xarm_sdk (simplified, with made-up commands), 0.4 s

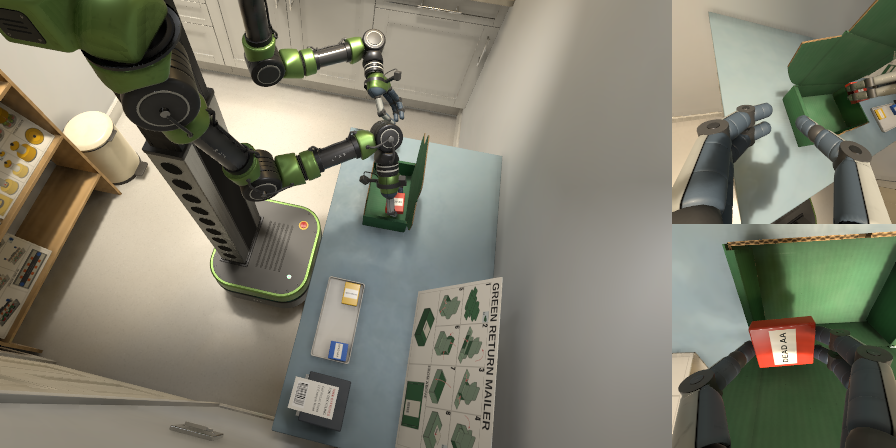R 531 -42 1010, 28 1 -96, -7 100 -1, 59, tips 0 -38 145, 12 38 146, -12 38 147. L 478 229 1050, 63 -49 -60, -35 -87 35, 26, tips 0 22 146, 12 -21 147, -12 -21 147. Base. Camera 476 -634 2105, -8 40 -91, 97 22 1
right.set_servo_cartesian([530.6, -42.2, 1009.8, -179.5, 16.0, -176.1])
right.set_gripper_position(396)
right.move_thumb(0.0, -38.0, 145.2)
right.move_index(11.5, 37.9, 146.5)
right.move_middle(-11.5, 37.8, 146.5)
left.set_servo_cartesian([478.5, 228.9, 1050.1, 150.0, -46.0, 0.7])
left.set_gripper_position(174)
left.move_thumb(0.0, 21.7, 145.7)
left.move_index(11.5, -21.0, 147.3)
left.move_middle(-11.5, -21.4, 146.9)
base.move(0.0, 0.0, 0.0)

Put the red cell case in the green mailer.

right.set_servo_cartesian([547.2, 0.9, 939.0, -179.8, 8.5, -178.4])
right.set_gripper_position(295)
right.move_thumb(0.0, -25.2, 143.3)
right.move_index(11.5, 26.2, 145.2)
right.move_middle(-11.5, 24.5, 144.6)
left.set_servo_cartesian([478.3, 229.4, 1050.1, 150.0, -46.0, 0.6])
left.set_gripper_position(175)
left.move_thumb(0.0, 22.0, 145.8)
left.move_index(11.5, -20.9, 147.3)
left.move_middle(-11.5, -21.4, 147.0)
